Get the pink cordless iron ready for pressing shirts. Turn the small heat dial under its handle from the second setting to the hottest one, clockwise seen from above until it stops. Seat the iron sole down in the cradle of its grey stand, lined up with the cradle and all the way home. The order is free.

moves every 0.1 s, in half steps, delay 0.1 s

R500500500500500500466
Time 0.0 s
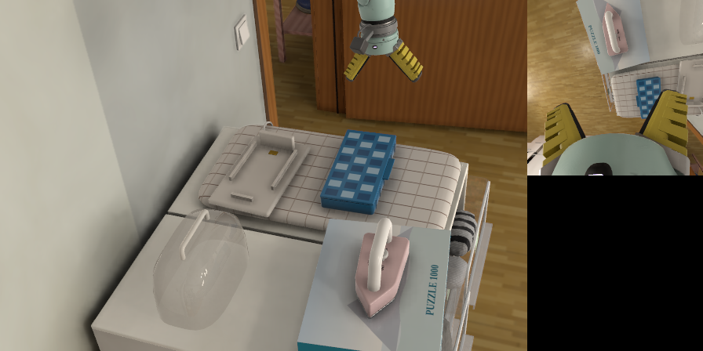C539 R539705570507598483408513538087e518658616

R502500489497500501500
R504502472493498500500e508520484
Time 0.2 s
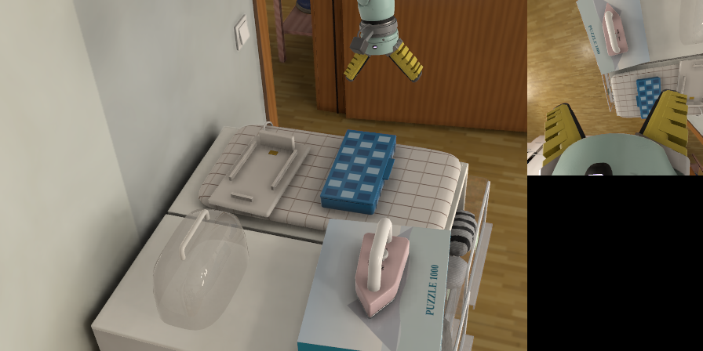C539 R539705570507598483408513538087e518658616

R510504444487494499500e517538466
R519506419479492499500e524540451
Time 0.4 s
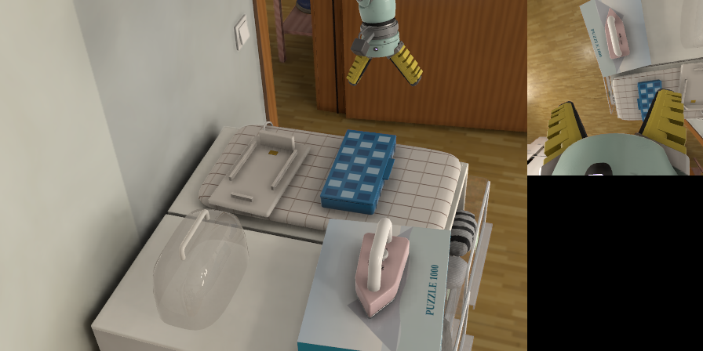C539 R540705567507598480408514537080e519660614

R526506400474492500500e531536449
R532506395468490498500e533534452
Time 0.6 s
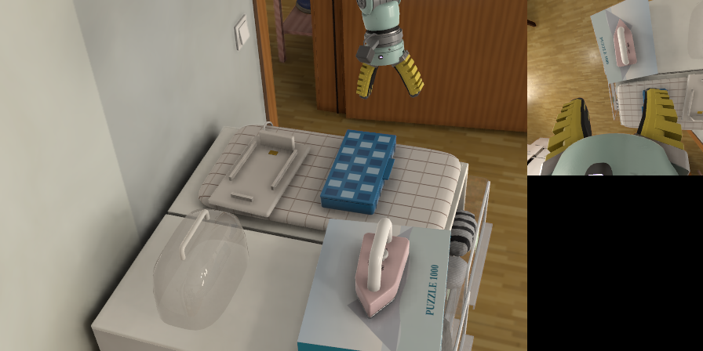C539 R541706558508596474407517533065e521664610

R538506405465488499500e532528466
R543504418462486499500e532530480
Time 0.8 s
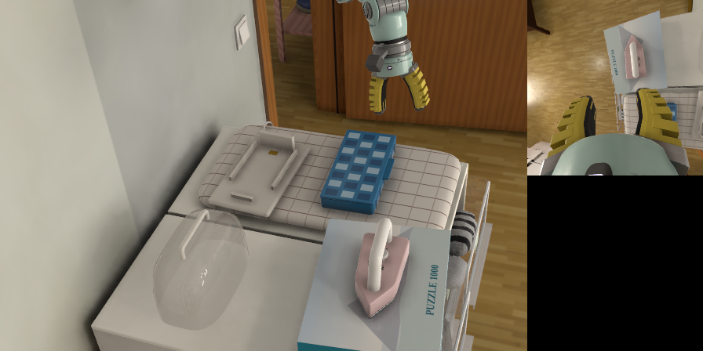C539 R545707547510593464406521527054e524667604

R539502437467488500500e530532491
R532500454472492499500
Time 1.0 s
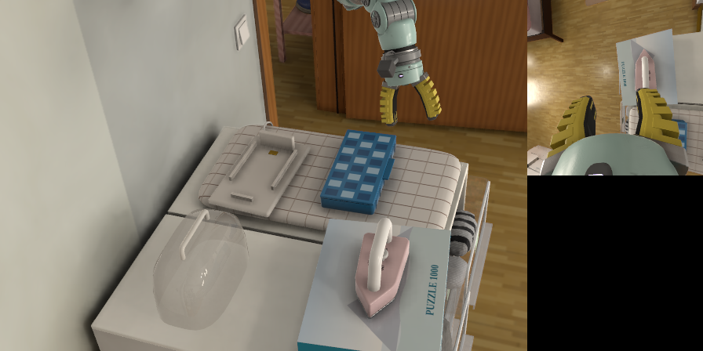C539 R549708540513588454405524520054e528670602

R520498473481496500500
R509500489
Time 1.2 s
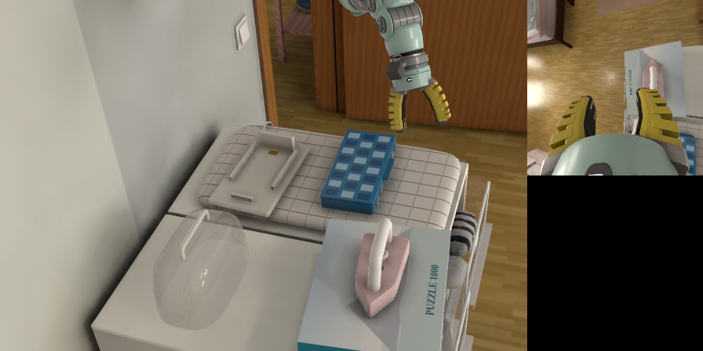C539 R552708536514584447405526516054e530673601

hold
hold
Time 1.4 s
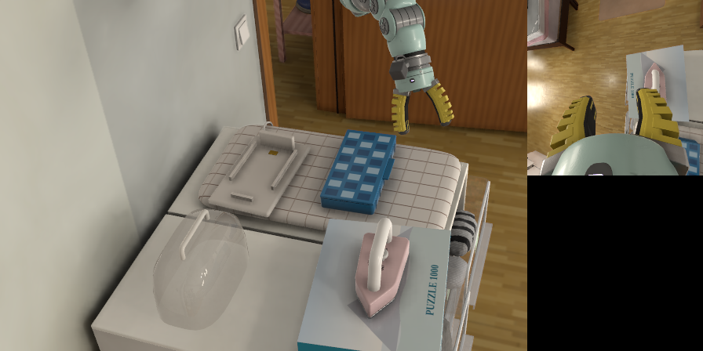C539 R553707535514583445405526515054e531673601

hold
R500502500
R500510500e500512500
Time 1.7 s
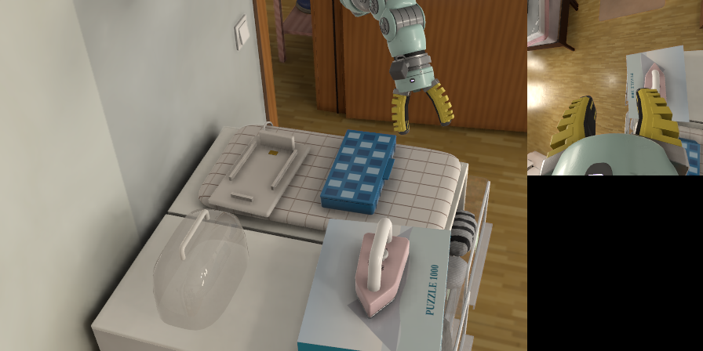C539 R553707535514582445405526515054e531673601

R500522500e500524500
R500536500e498536499
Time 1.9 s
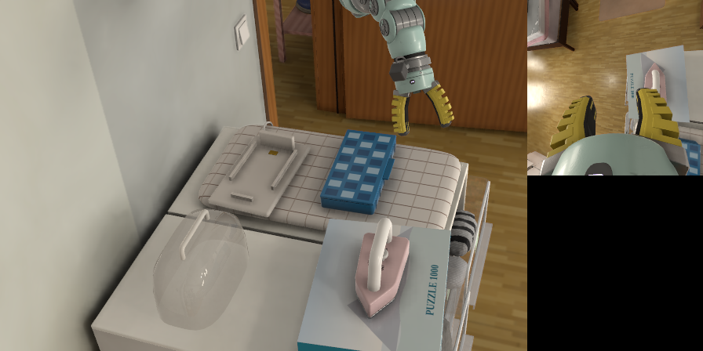C539 R553709535514582445405526515054e531674601

R500544500e499544502
R500554500e501550503
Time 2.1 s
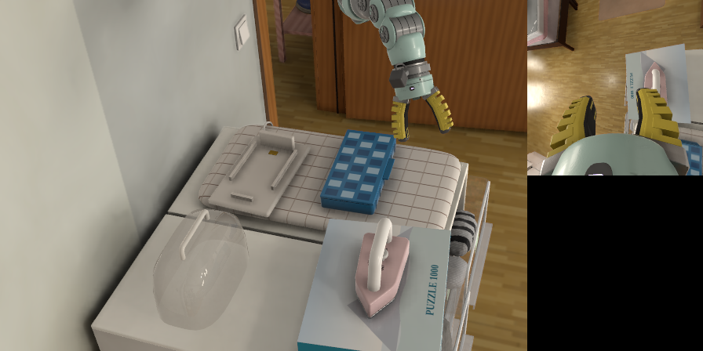C539 R552713535514582445405526515054e531678601

R500558500e502552504
R500552500e501548503
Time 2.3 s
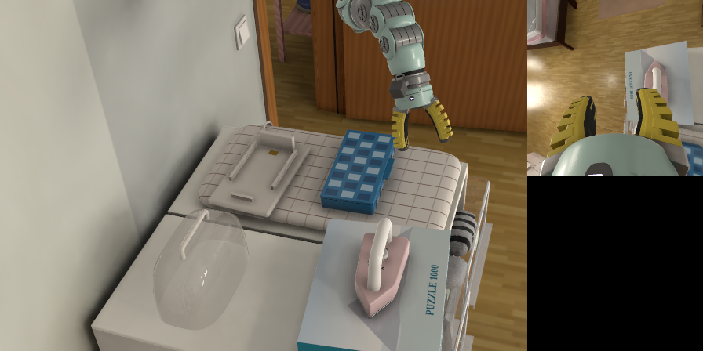C539 R553718535514582445405526515054e531683601

R500550500e499548502
R498546499e500546500
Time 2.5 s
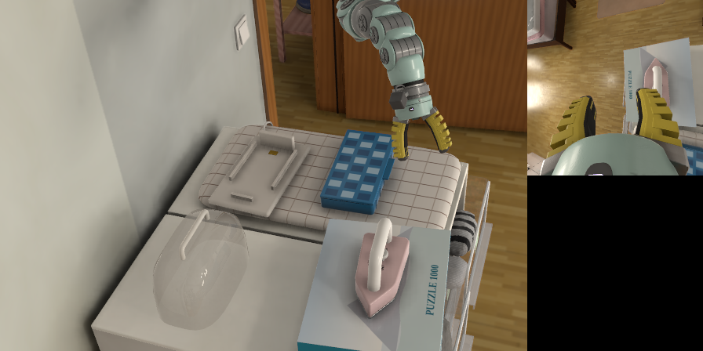C539 R553724535514582445405526515054e531688601

R500544500e500544500
R500542500e500544500
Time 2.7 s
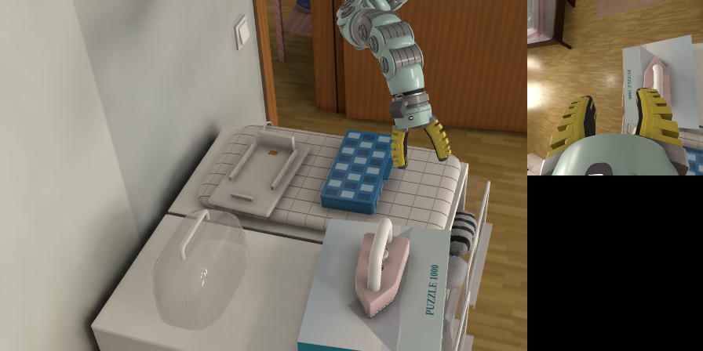C539 R552729535514582445405526515054e531693601

R500546500e500546500
R500544500e500546500
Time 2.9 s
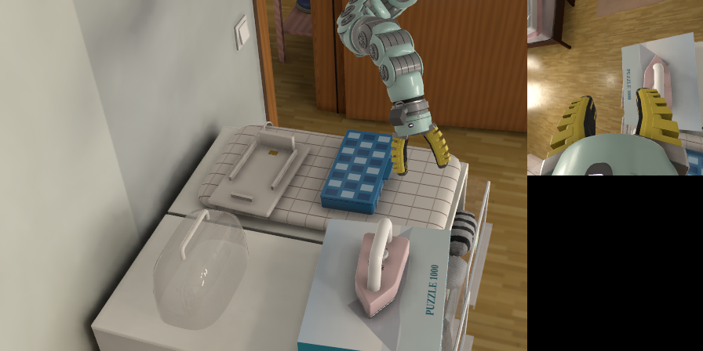C539 R553733535514582445405526515054e531697601

R501542498e500544500
R500542500e498544499
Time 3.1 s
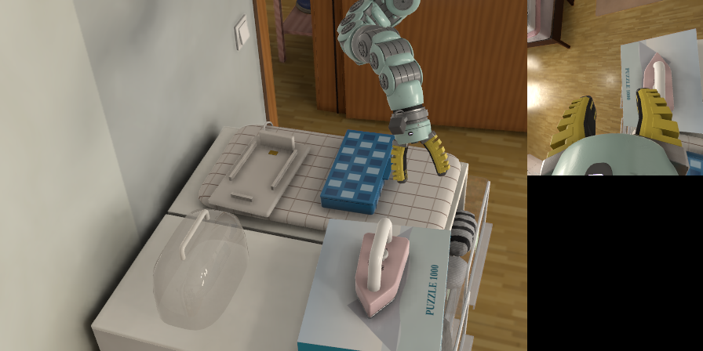C539 R553738535514582445405526515054e531702601

R500548500e499546502
R500548500e499548502
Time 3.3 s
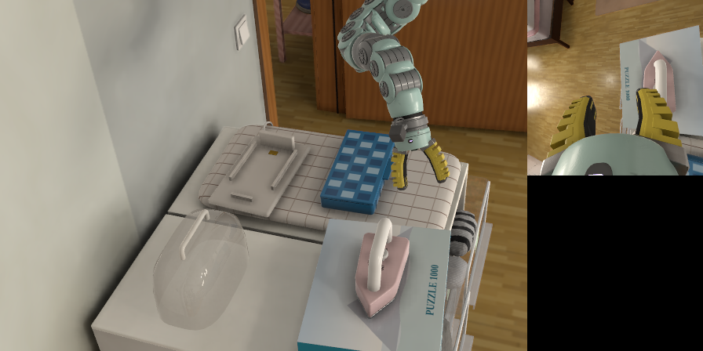C539 R553742535514582445405526515054e531706601

R500550500e500548500
R500548500e499548502
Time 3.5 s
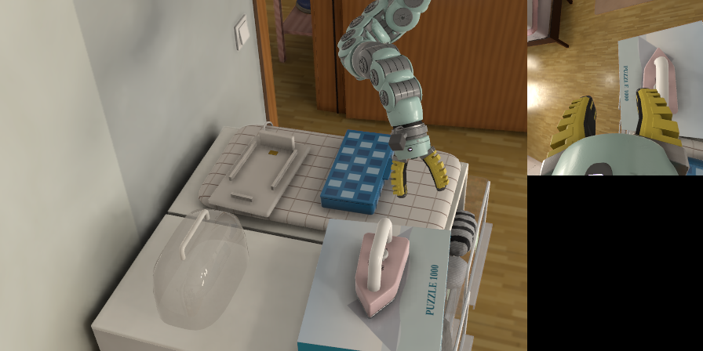C539 R553747535514582445405526515054e531711601

R500548500e500548500
R501542498e500546500
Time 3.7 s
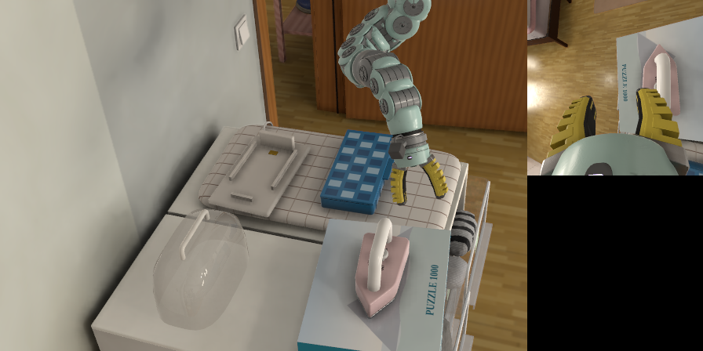C539 R553752535514582445405526515054e531716601

R500534500e498542499
R500522500e498528499
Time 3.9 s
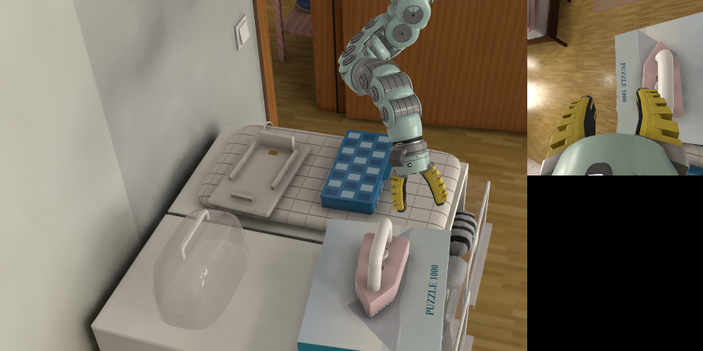C539 R553756535514582445405526515054e531721601

hold
hold
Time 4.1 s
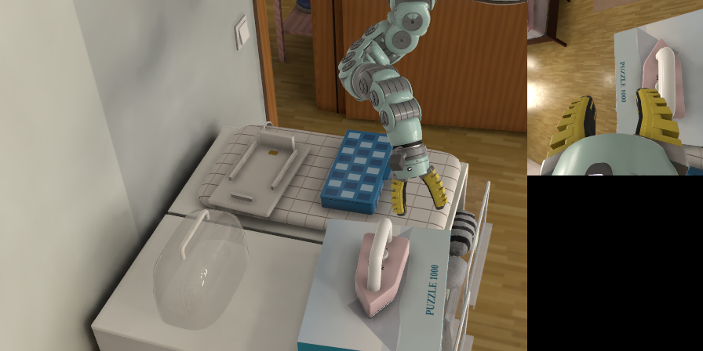C539 R553758535514582445405526515054e531724601

hold
hold
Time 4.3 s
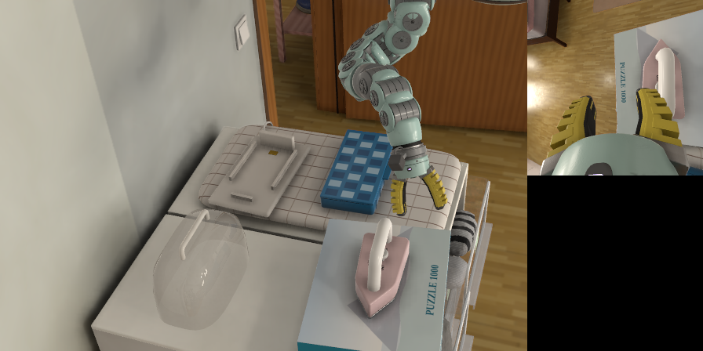C539 R553758535514582445405526515054e531724601

hold
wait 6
R491504499508496503500
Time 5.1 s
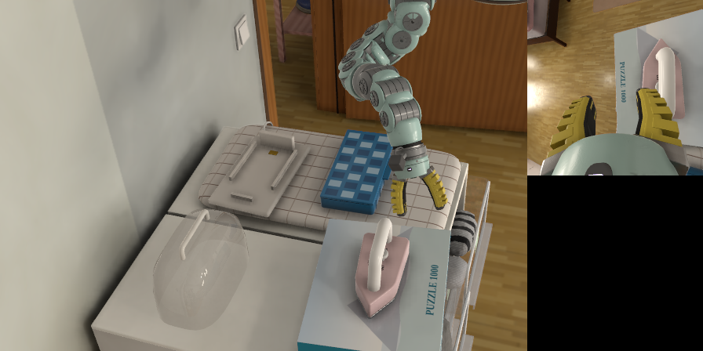C539 R553758535514582445405526515054e531724601

R481508497516492505500
R470512495522490510500
